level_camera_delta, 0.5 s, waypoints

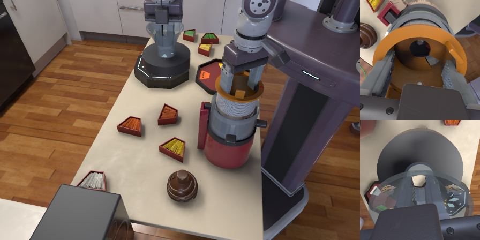R -41 374 655, 1 100 0, -100 1 9, 18. L 150 415 507, 0 100 0, 91 0 42, 73. Base. Camera 678, 0 72 69, 100 0 0

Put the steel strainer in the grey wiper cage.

R500499500500500500504 L500506500500500500504 B500500500
